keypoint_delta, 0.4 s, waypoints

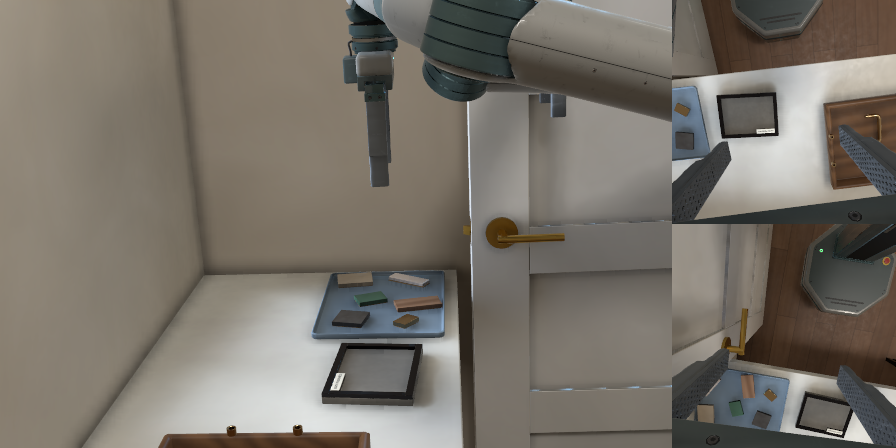R 358 288 1570, 0 100 0, -8 0 -100, 128. L 45 308 1269, 0 100 0, -8 0 -100, 128. Base. Camera 706, -2 29 96, 100 7 0

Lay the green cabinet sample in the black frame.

R500500499500499500500499500 L500500499500500501500499501 B508518615
